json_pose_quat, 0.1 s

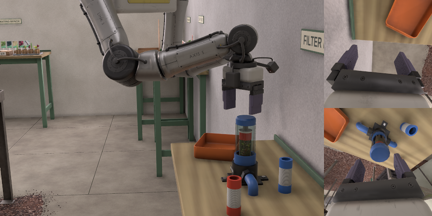R 552 -153 202, 0 0 -100, 99 -15 0, 74. L 352 173 142, 31 -24 -92, -78 -61 -10, 94. Camera 1118 -1081 445, -66 72 -22, 74 67 -2
{"right": {"position": [0.552, -0.153, 0.202], "rotation": [0.000, 0.758, 0.652, 0.002], "gripper": 0.074}, "left": {"position": [0.352, 0.173, 0.142], "rotation": [0.039, 0.876, -0.438, 0.196], "gripper": 0.094}}

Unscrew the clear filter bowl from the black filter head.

{"right": {"position": [0.554, -0.151, 0.197], "rotation": [0.000, 0.757, 0.653, 0.002], "gripper": 0.066}, "left": {"rotation": [0.038, 0.877, -0.437, 0.196]}}
